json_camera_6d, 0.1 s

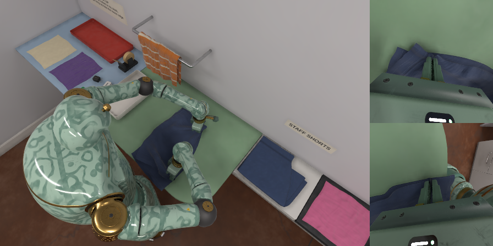R -61 273 1115, -25 72 65, -50 47 -72, 7. L 81 41 1254, 4 52 85, -36 80 -48, 3. Base. Camera 1129, -1 -51 -86
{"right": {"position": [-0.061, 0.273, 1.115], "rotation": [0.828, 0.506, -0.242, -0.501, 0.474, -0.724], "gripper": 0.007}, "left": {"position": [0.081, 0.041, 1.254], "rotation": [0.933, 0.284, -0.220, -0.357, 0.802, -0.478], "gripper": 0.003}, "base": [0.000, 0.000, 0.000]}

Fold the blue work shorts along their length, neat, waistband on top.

{"right": {"position": [-0.063, 0.267, 1.108], "rotation": [0.831, 0.499, -0.245, -0.500, 0.477, -0.723], "gripper": 0.005}, "left": {"position": [0.079, 0.037, 1.248], "rotation": [0.933, 0.279, -0.228, -0.357, 0.802, -0.479], "gripper": 0.005}, "base": [0.000, 0.000, 0.000]}
